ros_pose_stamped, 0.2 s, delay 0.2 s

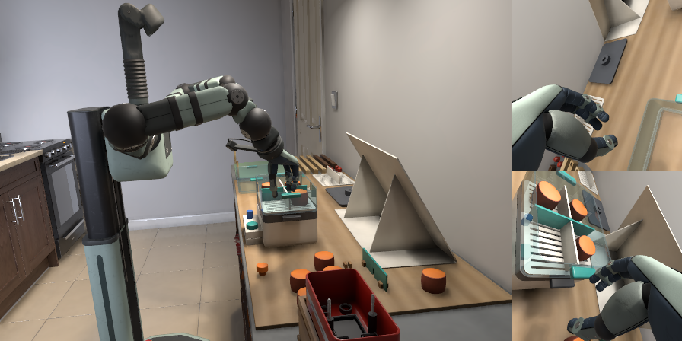R 453 -374 190, 1 0 -100, 74 67 1, 49, tips 13 9 105, 20 70 105, 5 70 105, -9 34 55. L 472 298 219, 0 0 -100, -87 49 0, 16, tips 13 -25 104, 20 -54 105, 5 -53 105, -8 -34 55. Base. Camera 319 -1288 462, 7 97 -23, 99 -9 -6
right_pose: {position: {x: 0.4533, y: -0.3740, z: 0.1899}, orientation: {x: 0.406, y: 0.914, z: 0.001, w: 0.008}}
right_gripper: {position: 0.0488}
right_thumb: {thumb_x: 0.0125, thumb_y: 0.0086, thumb_z: 0.1048}
right_index: {index_x: 0.0202, index_y: 0.0701, index_z: 0.1054}
right_middle: {middle_x: 0.0052, middle_y: 0.0699, middle_z: 0.1054}
right_ring: {ring_x: -0.0086, ring_y: 0.0336, ring_z: 0.0552}
left_pose: {position: {x: 0.4722, y: 0.2982, z: 0.2186}, orientation: {x: -0.505, y: 0.863, z: -0.001, w: 0.001}}
left_gripper: {position: 0.0161}
left_thumb: {thumb_x: 0.0126, thumb_y: -0.0249, thumb_z: 0.1042}
left_index: {index_x: 0.0199, index_y: -0.0537, index_z: 0.1050}
left_middle: {middle_x: 0.0052, middle_y: -0.0534, middle_z: 0.1048}
left_ring: {ring_x: -0.0082, ring_y: -0.0338, ring_z: 0.0553}
base: {forward: 0.0000, left: 0.0000, turn_left: 0.000}

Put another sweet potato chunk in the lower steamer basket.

right_pose: {position: {x: 0.4570, y: -0.4627, z: 0.1486}, orientation: {x: 0.501, y: 0.865, z: -0.003, w: 0.005}}
right_gripper: {position: 0.0494}
right_thumb: {thumb_x: 0.0125, thumb_y: 0.0084, thumb_z: 0.1043}
right_index: {index_x: 0.0202, index_y: 0.0698, index_z: 0.1054}
right_middle: {middle_x: 0.0052, middle_y: 0.0700, middle_z: 0.1054}
right_ring: {ring_x: -0.0085, ring_y: 0.0334, ring_z: 0.0551}
left_pose: {position: {x: 0.4724, y: 0.2978, z: 0.2182}, orientation: {x: -0.505, y: 0.863, z: -0.002, w: 0.001}}
left_gripper: {position: 0.0164}
left_thumb: {thumb_x: 0.0129, thumb_y: -0.0248, thumb_z: 0.1040}
left_ring: {ring_x: -0.0082, ring_y: -0.0334, ring_z: 0.0547}
